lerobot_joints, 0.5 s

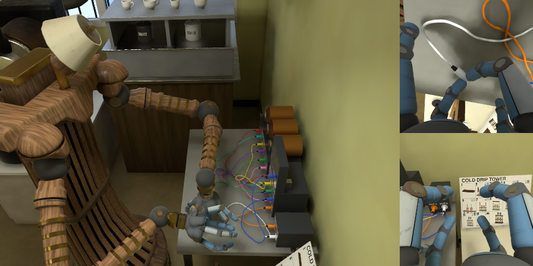R joints 65 61 -107 128 -18 -58 -149, 755 -158 224, 97 18 -18, 1 -72 -70, 76, tips 0 -48 179, 48 0 179, 0 48 179, -48 0 179. L joints 25 75 -97 103 73 -86 -24, 610 -16 49, 1 0 -100, 23 97 0, 6, tips 0 12 162, 116 0 177, 0 -13 162, -117 0 177. Torso joints 350. Base. Camera 915 -870 1328, -27 72 -64, 95 31 -5
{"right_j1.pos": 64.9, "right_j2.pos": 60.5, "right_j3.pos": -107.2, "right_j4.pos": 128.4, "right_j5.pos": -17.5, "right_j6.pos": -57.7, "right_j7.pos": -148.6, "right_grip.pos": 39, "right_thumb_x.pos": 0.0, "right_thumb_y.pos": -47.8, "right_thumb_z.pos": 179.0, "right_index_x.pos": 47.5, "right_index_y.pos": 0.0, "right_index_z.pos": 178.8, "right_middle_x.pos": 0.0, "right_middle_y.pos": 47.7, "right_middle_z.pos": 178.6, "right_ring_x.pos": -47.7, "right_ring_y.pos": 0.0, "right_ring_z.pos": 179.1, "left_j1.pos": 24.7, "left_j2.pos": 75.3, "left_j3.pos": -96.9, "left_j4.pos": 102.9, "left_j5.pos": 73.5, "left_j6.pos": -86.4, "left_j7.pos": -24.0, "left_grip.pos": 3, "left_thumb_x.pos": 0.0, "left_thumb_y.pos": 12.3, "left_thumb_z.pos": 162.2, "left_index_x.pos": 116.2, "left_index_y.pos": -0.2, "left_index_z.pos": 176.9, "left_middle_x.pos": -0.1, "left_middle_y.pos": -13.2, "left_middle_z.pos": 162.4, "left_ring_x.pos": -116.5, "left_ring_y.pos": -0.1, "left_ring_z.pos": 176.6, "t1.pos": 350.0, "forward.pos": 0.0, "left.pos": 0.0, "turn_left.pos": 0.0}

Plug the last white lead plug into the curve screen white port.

{"right_j1.pos": 68.6, "right_j2.pos": 59.2, "right_j3.pos": -115.4, "right_j4.pos": 129.0, "right_j5.pos": -24.8, "right_j6.pos": -42.1, "right_j7.pos": -146.6, "right_grip.pos": 39, "right_thumb_x.pos": 0.0, "right_thumb_y.pos": -47.8, "right_thumb_z.pos": 179.1, "right_index_x.pos": 47.4, "right_index_y.pos": -0.3, "right_index_z.pos": 179.0, "right_middle_x.pos": 0.0, "right_middle_y.pos": 47.5, "right_middle_z.pos": 179.0, "right_ring_x.pos": -47.8, "right_ring_y.pos": 0.0, "right_ring_z.pos": 179.0, "left_j1.pos": 36.7, "left_j2.pos": 77.3, "left_j3.pos": -94.1, "left_j4.pos": 112.9, "left_j5.pos": 71.5, "left_j6.pos": -91.1, "left_j7.pos": 2.8, "left_grip.pos": 0, "left_thumb_x.pos": 0.0, "left_thumb_y.pos": -10.8, "left_thumb_z.pos": 139.7, "left_index_x.pos": 115.7, "left_index_y.pos": -0.2, "left_index_z.pos": 177.2, "left_middle_x.pos": -0.2, "left_middle_y.pos": 21.3, "left_middle_z.pos": 125.7, "left_ring_x.pos": -115.7, "left_ring_y.pos": -0.1, "left_ring_z.pos": 176.9, "t1.pos": 349.1, "forward.pos": 0.2, "left.pos": 0.1, "turn_left.pos": 0.0}
